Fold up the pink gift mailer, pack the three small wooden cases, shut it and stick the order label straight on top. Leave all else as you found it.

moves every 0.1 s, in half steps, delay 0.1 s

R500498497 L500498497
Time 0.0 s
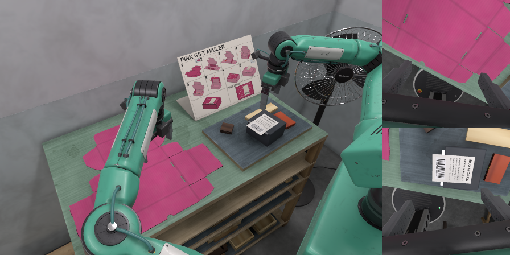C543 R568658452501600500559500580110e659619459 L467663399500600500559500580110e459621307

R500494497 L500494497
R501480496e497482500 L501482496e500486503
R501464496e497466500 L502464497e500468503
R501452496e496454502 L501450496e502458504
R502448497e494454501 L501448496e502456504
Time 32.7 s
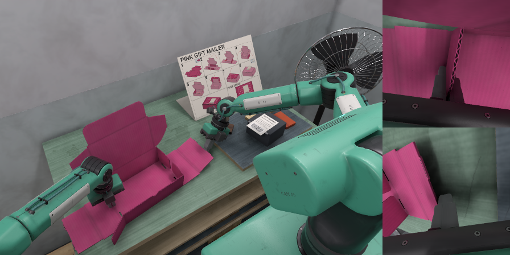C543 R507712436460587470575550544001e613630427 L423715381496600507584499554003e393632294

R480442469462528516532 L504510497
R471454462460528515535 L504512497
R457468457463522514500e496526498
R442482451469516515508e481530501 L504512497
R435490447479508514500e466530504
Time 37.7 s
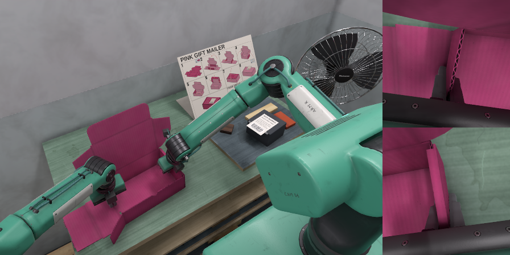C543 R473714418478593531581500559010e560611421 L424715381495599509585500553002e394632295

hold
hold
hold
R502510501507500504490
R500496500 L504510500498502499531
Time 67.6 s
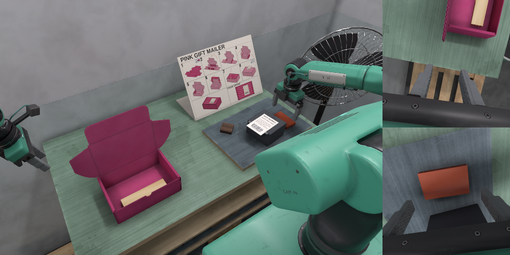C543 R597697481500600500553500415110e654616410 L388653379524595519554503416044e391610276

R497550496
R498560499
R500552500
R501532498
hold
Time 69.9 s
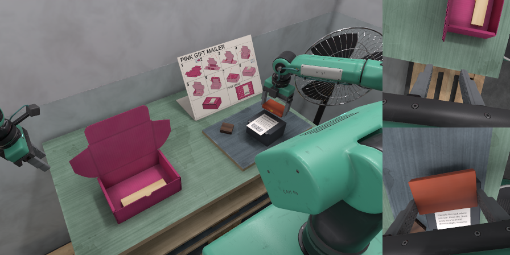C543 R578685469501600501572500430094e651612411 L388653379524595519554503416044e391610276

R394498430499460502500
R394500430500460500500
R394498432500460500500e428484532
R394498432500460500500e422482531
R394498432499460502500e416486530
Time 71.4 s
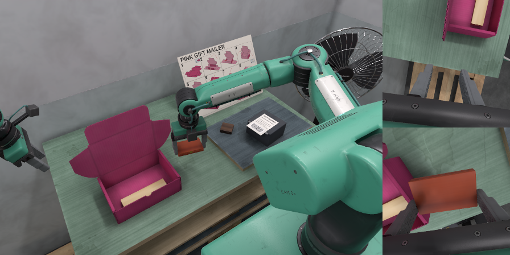C543 R490687417501600500595499531094e582605426 L388653379524595519554503416044e391610276

R385512461501478503500e382524471
R384514463502478501500e384530463
R384514463502478501500e384532454
R392512465501478503500e395532451
R434506479501486503500
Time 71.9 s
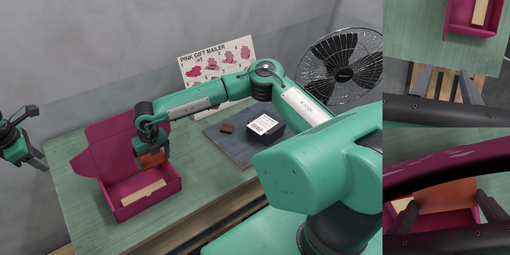C543 R458691406501600500586499550094e551611417 L388653379524595519554503416044e391610276

R480500494
hold
hold
hold
hold
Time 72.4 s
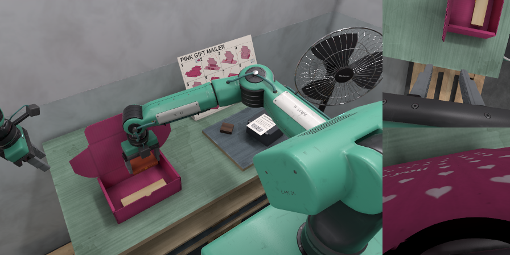C543 R452691405500600500584500554094e543613413 L388653379524595519554503416044e391610276

hold
R504498500
R506498501
hold
hold
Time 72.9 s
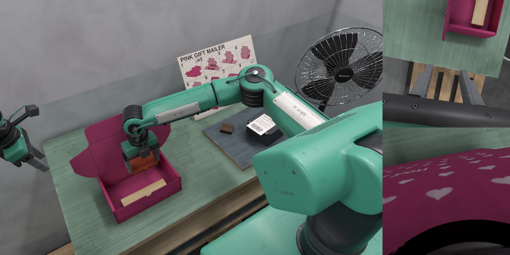C543 R453692405500600500584500554094e543614413 L388653379524595519554503416044e391610276

hold
R500530504
R496562512
R497576510
R500570504
R502558501
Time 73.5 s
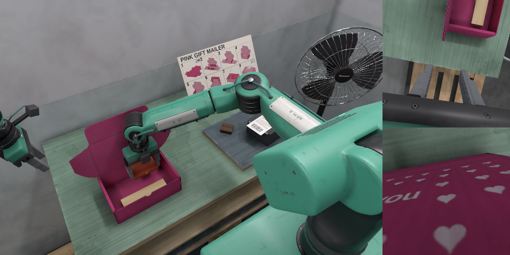C543 R452702407501600500584500554094e541620413 L388653379524595519554503416044e391610276

R503546499
R503532499
R503518499
R503508499
hold
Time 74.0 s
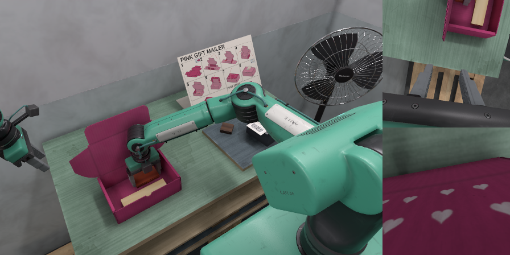C543 R451714407500600500584500554094e540627412 L388653379524595519554503416044e391610276

hold
R503498499500500500500
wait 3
R503498499500500500512
hold
hold
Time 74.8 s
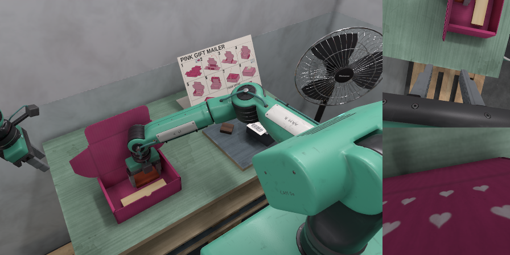C543 R451714407500600500584500553102e540628412 L388653379525595519554503416044e391610276

hold
R504480497
R506438494
R513402493501502498500
R527392496501506498497
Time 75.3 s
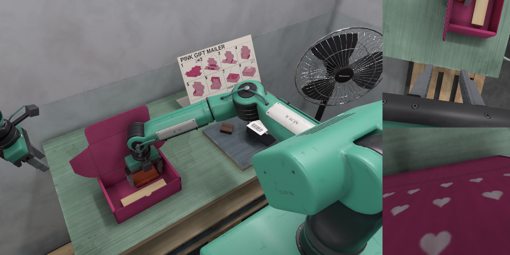C543 R452709406500600500584500554106e541624413 L388653379525595519554503416044e391610276

R549406506500512500500
R588438522500524500491
R617464535498534499482e606462543
R628476541497538501500e617466540
R628480545500538500495
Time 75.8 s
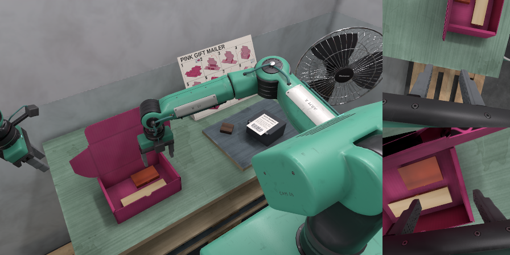C543 R469689410500600501592500539085e559610421 L388653379525595519554503416044e391610276

R619484557500538500500
R609490572498534499500
R600496589498532499500
R592498599498530499500e579502506
R589498602500528500500
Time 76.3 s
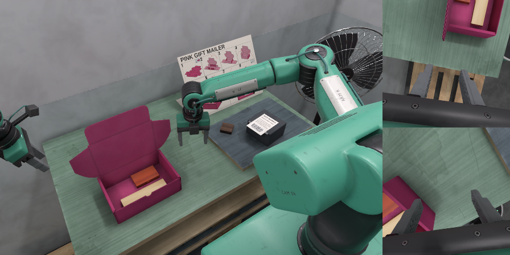C543 R499685428500600500600500507080e590606427 L388653378525595520554503416044e391610276

R587498601501526498500
R587500601501526498500
R587500601500528500500
R587502601500528500500e542514498
R575520585500524500500e528518499
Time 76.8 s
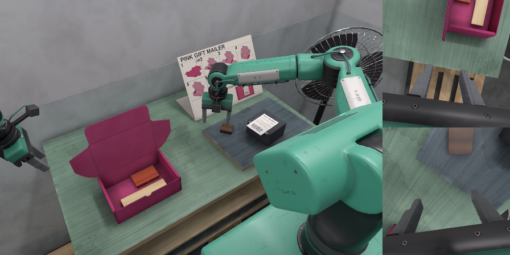C543 R522685456500600500598500481080e609608427 L388653379524595519554503416044e391610276

R546560554503514499500e505528503
R521578525503506499500
R506548506
hold
hold
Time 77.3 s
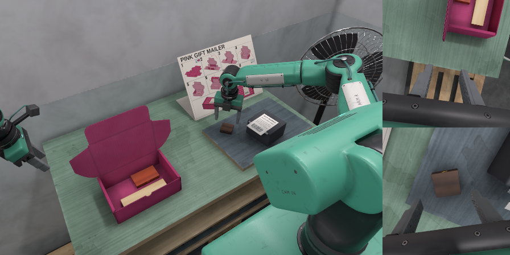C543 R533698469500600500595499469080e612614427 L388653379524595519554503416044e391610276

hold
hold
R503530499
R505558498500502500500
R507564499
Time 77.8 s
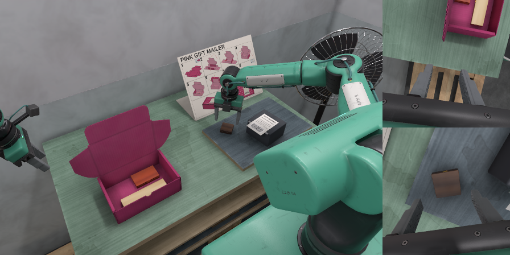C543 R533700469500600500595500469080e612615427 L388653379524595519554503416044e391610276

R504548500
R503526499
R501506498
hold
R501498498500500500460
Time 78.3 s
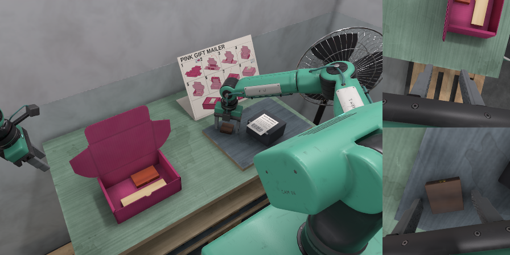C543 R534711469500600500595500468080e611621428 L388653379524595519554503416044e391610276

hold
hold
hold
hold
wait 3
R502454496
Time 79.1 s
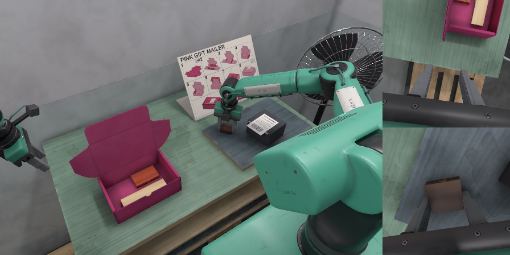C543 R534711469500600500595500468051e611621428 L388653379524595519554503416044e391610276

R502412496
R500390496500498500500e508448493
R494398486500494500500
R471426457500482500500
R447458424498470499500
